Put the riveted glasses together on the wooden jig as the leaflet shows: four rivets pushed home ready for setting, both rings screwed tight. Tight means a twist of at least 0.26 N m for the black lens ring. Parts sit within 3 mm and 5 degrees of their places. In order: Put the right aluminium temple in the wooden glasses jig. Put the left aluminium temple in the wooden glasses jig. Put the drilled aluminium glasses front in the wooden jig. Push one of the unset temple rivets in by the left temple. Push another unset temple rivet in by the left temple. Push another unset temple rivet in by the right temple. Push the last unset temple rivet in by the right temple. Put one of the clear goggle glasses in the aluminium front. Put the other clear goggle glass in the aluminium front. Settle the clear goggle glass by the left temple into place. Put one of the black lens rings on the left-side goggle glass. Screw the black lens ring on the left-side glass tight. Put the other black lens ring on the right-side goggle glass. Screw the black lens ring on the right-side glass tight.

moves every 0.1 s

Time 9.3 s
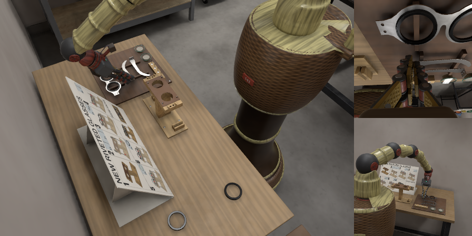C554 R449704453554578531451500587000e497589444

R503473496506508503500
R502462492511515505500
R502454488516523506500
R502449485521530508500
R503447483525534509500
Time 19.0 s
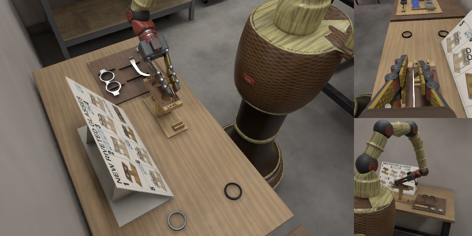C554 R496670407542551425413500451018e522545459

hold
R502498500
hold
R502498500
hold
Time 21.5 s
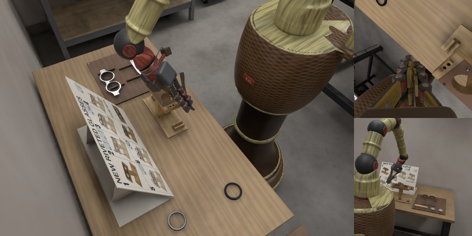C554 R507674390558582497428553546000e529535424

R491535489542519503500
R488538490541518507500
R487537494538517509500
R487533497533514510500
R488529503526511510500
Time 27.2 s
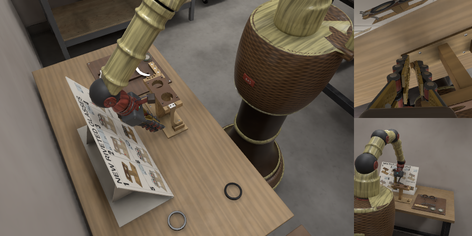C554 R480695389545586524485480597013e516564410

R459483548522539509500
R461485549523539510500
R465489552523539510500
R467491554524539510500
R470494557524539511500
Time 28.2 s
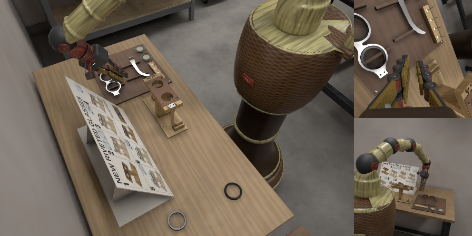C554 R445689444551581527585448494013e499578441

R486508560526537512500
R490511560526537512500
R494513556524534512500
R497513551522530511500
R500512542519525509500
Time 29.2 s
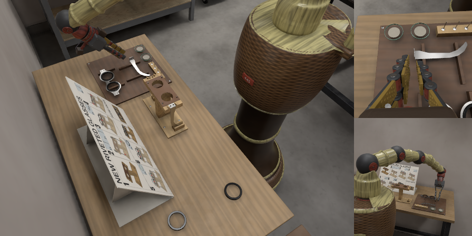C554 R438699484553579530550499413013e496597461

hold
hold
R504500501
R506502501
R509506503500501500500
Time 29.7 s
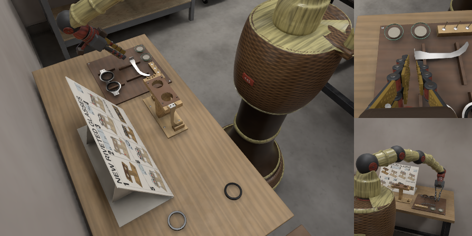C554 R438700485553579531550500414013e496597462

R511508504
R512510505
R511510504500500500500
R510508503
R507504502
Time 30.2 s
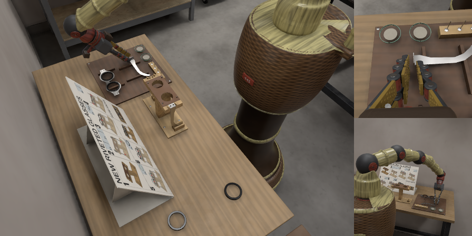C554 R443706487554579530549499413013e496597463

hold
hold
R503498500500500500487
hold
hold
hold
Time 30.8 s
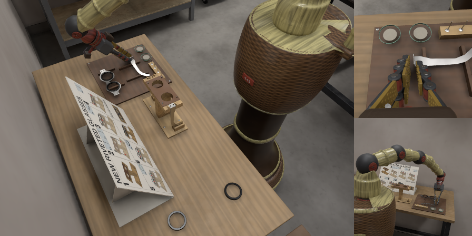C554 R443706487554579530549499413008e496597463

R502498499
hold
hold
R502498500
hold
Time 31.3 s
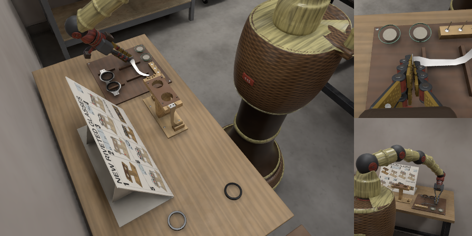C554 R443706487554579530549499413001e496597463

hold
R502495500
R502490499
R504481496498497499500
R507472491495492496500
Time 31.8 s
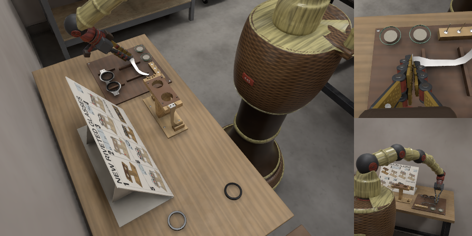C554 R444704487554579530551498414001e497593463

R511462483490484493500
R515455476486476489500
R519451469482470486500
R521450465480467483500
R522451463478465481500
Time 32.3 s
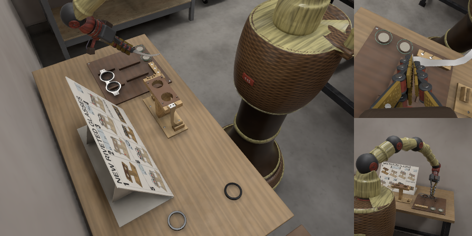C554 R451683474555576534578468447001e501570455

R523454462477465480500
R525461459477466480500
R527468455477467480500
R529477451476467479500
R530484448476467479500
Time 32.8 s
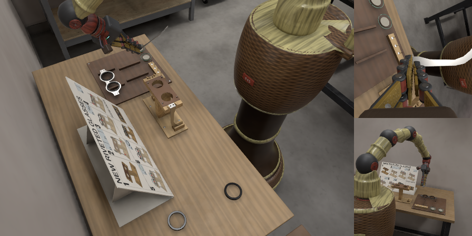C554 R463665453558572539572433516001e508553442

R532492446476467479500
R533496444476467479500
R534498443475468478500
R534499443475469477500
R533500445475470477500
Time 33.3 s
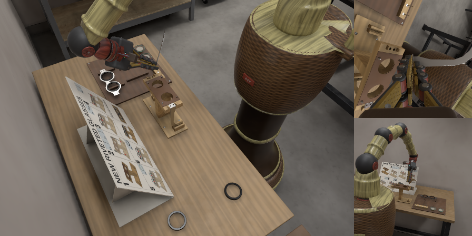C554 R480663425560567544519435574001e514550424

R532501447475470477500
R529503452476472478500
R526506458478475480500
R520507468482480484500
R514507477485485487500
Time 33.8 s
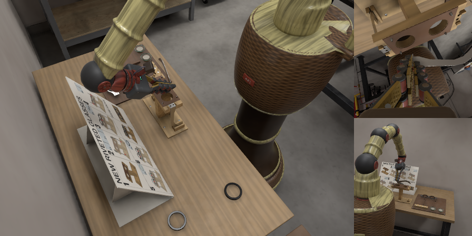C554 R493665403562562548462471588001e520553409

R508506488490490491500
R504505495494494494500
R502502499
hold
R501499501499500500500
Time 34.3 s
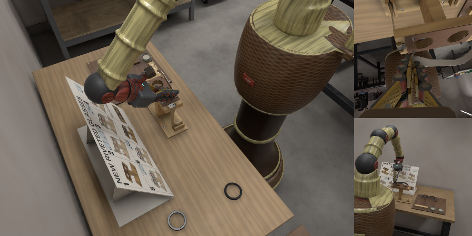C554 R495668399563560548451483585001e520556407

hold
hold
R500500502499499500500
R501502502499499499500
R501505502498498498500
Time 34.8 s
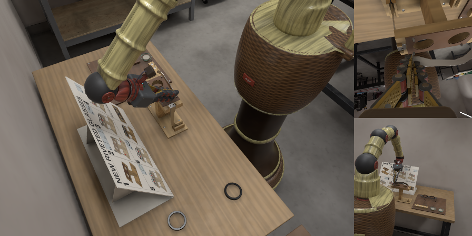C554 R495669399563561548450485585001e520557407

R501507502498498498500
R501506502498499499500
R501503502
R501501502
hold
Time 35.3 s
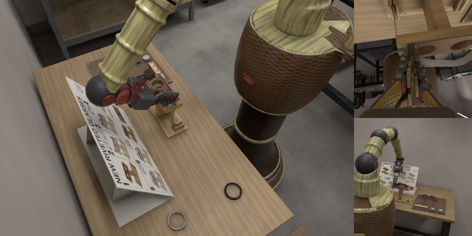C554 R495672399564561548448488585001e519559407

hold
hold
hold
R501499501
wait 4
R501499501500500500510
R501499501500500500507
hold
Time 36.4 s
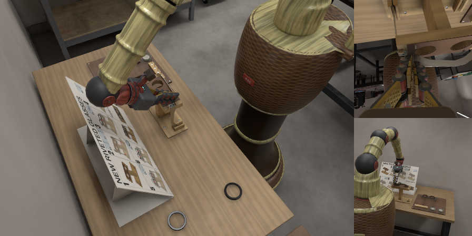C554 R495672399564560548448488585001e519559406

hold
hold
hold
hold
hold
R499497501
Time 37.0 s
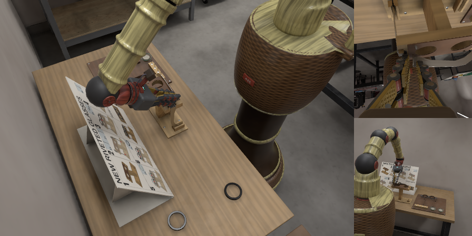C554 R495672399564560548448488585013e519559406

R498494500500500501505
R496490499503501503500
R496486498507502507500
R496483498514504517500
R497480500520507527500
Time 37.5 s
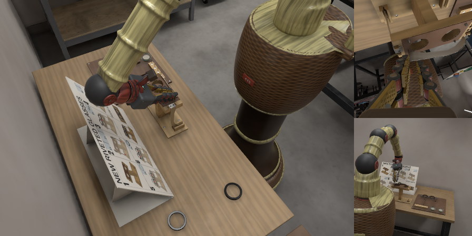C554 R493667398555563554455468584013e521555405

R499480503524509536500
R500481506524511542500
R500485510522512546500
R499488513519512547500
R499493517515512548500
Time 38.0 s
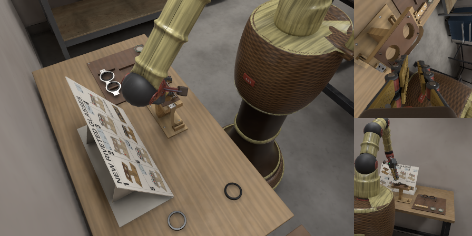C554 R493659402516567572516426565018e537539401

R500496519511512550500
R500500521506511551500
R501503520502510550500
R501505519499508547500
R501506516497507542500
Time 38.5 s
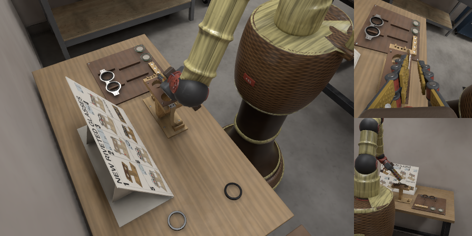C554 R492661412474558577578465553018e550533401

R500506512495505534500
R500506509495503527500
R500504507496501518500
R501502505497501511500
hold
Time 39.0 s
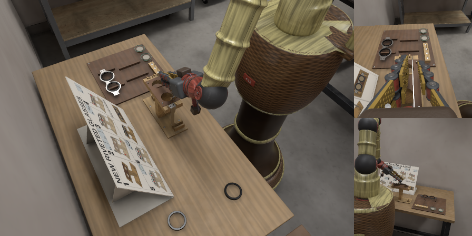C554 R492663415457551575587499550018e554535400

R501499503499500502500
hold
R500499502500500500500
hold
R500499502
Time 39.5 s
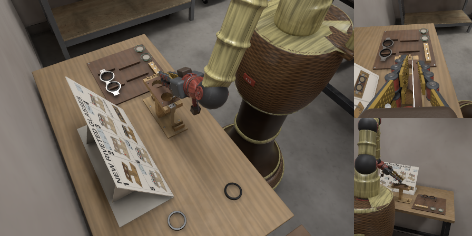C554 R492664415457551574587500550018e555536400

R499500504
R497502507
R494505511501499500500
R491507515501499499500
R491509517
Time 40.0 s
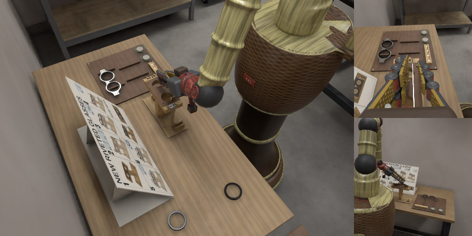C554 R489666419457551575586499551018e552537401

R491509517
R494507514
R496504510
R498501505
hold
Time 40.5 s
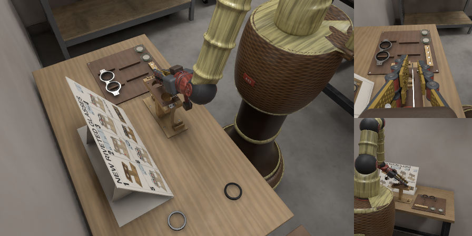C554 R486670424457551575586498551018e549540403

hold
R501499501500500500482
hold
hold
R500498502
hold
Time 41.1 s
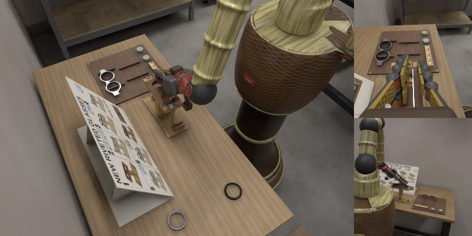C554 R486670424457551575586498551012e549540403

hold
hold
hold
hold
hold
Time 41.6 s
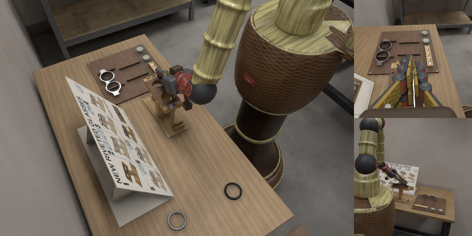C554 R486670424457551575586498551001e549540403

hold
hold
R500496501
R499492502500499499500
R496488505500499494500
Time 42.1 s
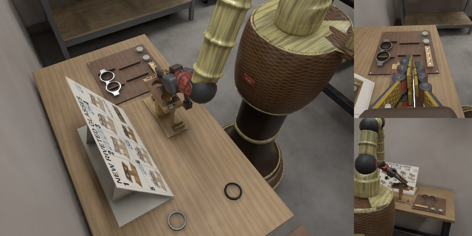C554 R486668424457551574586497552000e549539404

R492487509500498487500
R486489514500496477500
R480492518500494468500
R476496521499492463500
R474499522497489460500
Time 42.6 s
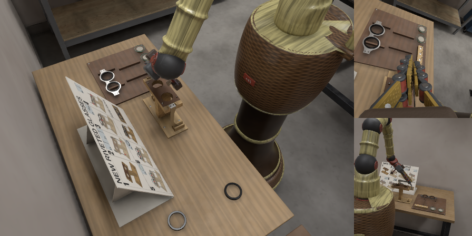C554 R477665431480567571569458559000e541531414

R476502521494487459500
R479505519491485459500
R483511516487484460500
R487517513484483460500
R492523509481481462500
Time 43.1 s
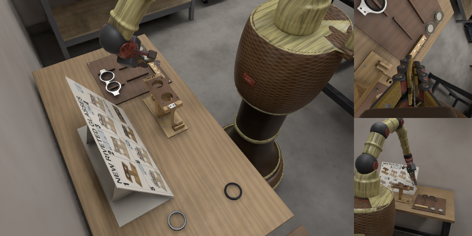C554 R467671439518581555511443581000e524536426

R496529505478481463500
R500534502475481465500
R503536500473481467500
R505535499472482472500
R506533496472484476500
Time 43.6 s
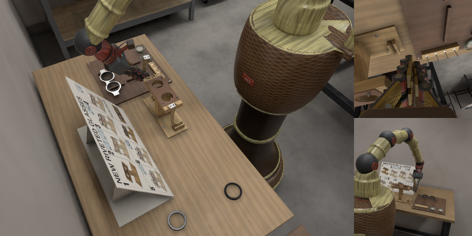C554 R467688439553580529461492592000e507558435

R508529493476488482500
R509525490480491486500
R509519488486493491500
R510514487492496495500
R509508489496498498500
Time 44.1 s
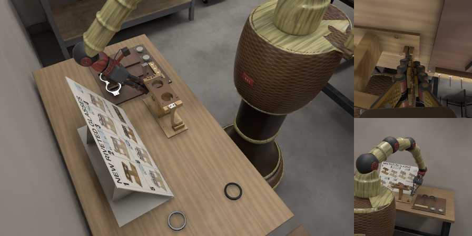C554 R470699433565574516451525584000e501575438

R507504492
R504501496
hold
hold
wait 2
R502498500
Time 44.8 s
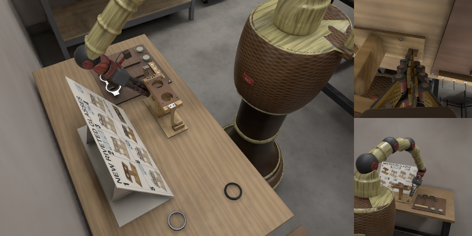C554 R471701432565574515451526583000e501576437

R503498499
R503498498
hold
hold
hold
R502499500501501501500
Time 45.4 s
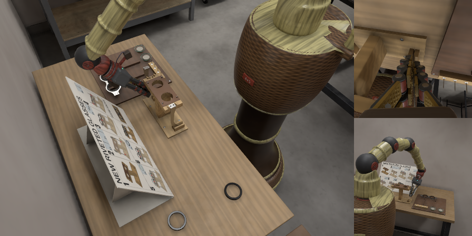C554 R471701432565574516451526583000e501576437

R502501499503501502500
R503503498507501503500
R504505497510501504500
R504504496513501506500
R504502495514500508500
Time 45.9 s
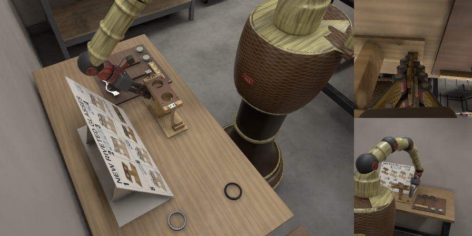C554 R472703431561575524452512587000e502576433

R503501496512500507500
R503502497508500505500
R502503499504500503500
R502503500502500501500
R502503500
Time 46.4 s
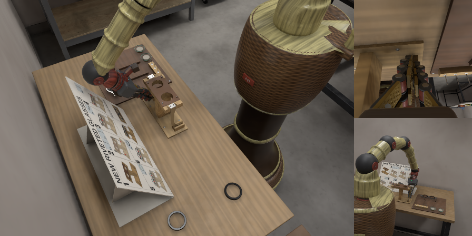C554 R473705430555576534451496587000e504576427

R502502499
R502500499
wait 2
R502500500500500500510
R502500500500500500507
hold
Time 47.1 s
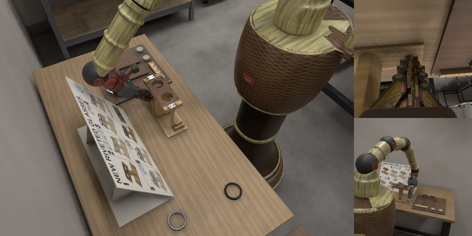C554 R473706430555576534451497587000e504577427

hold
hold
R502498500
hold
hold
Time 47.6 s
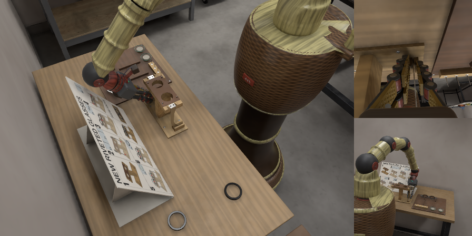C554 R473706429555576534451496587013e504577427

hold
hold
R500497499499500502500
R497496497498500504500
R490494494497500507500
R485492492495500509500
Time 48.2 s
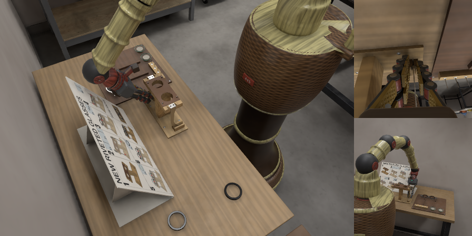C554 R470705428550580532451496587013e505573428

R481490495494500510500
R479488503495501510540
R477486516498505509540
R475485527501511509540
R470485533503520512540
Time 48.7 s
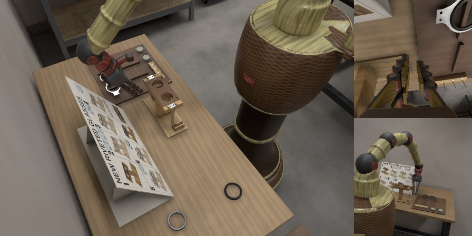C554 R458699434539589524461492592016e505565434

R467485534505528517540
R463487533505536520540
R463489533504540521535
R463494532502541520500
R463499531500540519500
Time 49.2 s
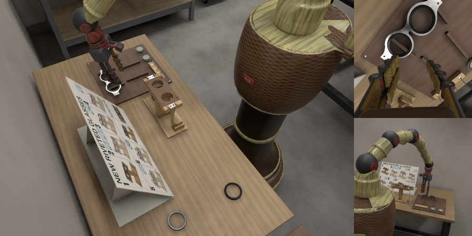C554 R438695451519598511530484594058e505558449

R467504528498538517500
R471505524497534514500
R478505519497527511500
R484505514497520508500
R491504508498512505500
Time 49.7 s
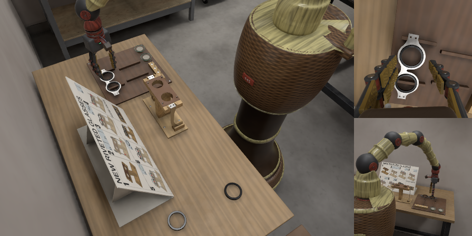C554 R425699461502600501574498568062e504560460

R496502504499507503500
R499500501499503502500
hold
R501498500500500501500
hold
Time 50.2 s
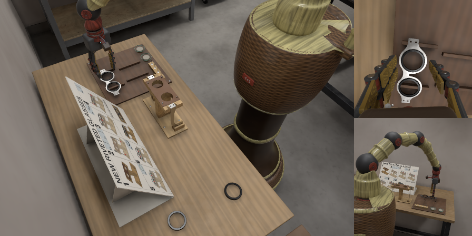C554 R424700462500600500577500564062e504561461

hold
R502501499
R503505499
R503510499
R502512499
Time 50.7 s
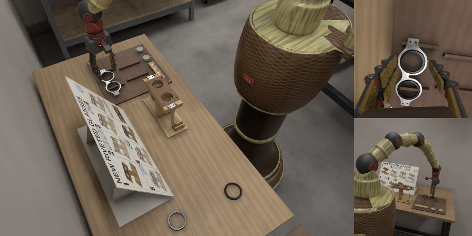C554 R424703462500600500576500564062e503563461

R502510499
R502506499
hold
R502499500
R502498500500500500460
R502498500500500500460
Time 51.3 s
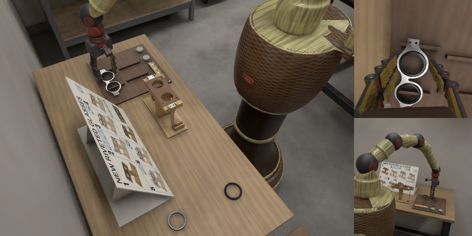C554 R425706462500600500576500564062e503565461

R501498500500500500460
hold
hold
R502498499500500500460
R502498499500500500490
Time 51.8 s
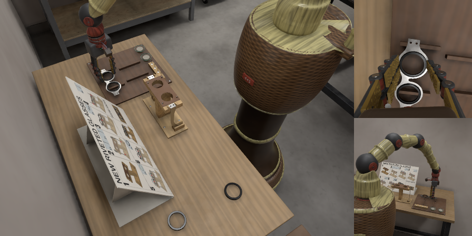C554 R425706462500600500576500564053e503566461

R502498500500500500490
R501498500500500500490
hold
hold
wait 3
R502494499
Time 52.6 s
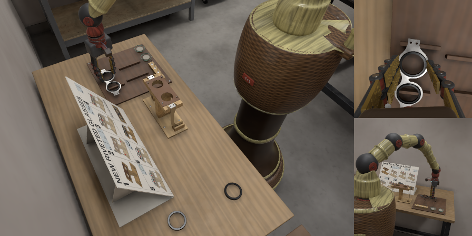C554 R425706462501600500576500564053e502566461

R503489499
R506477496
R512466493
R518453488
R524446484
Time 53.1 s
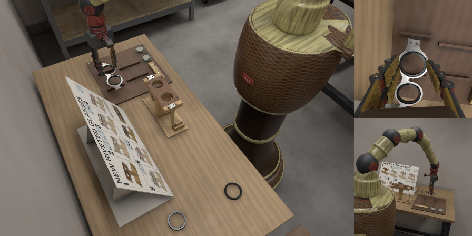C554 R430691458499600500576500565052e507553459

R528444481
R530446479
R534453476
R537461473
R543472469
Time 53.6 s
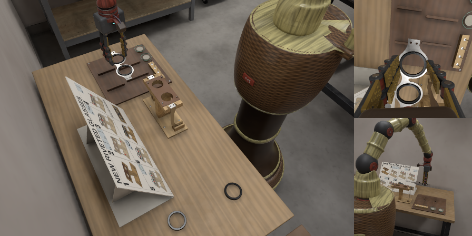C554 R446668447499600500576500564052e523529453

R547481467
R551491464
R553498462
R552505464
R546506467
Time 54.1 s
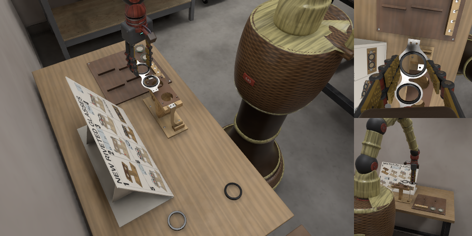C554 R471666429500600501577500564052e537518445

R538507473
R530506479
R521505486
R513502492
R507500497
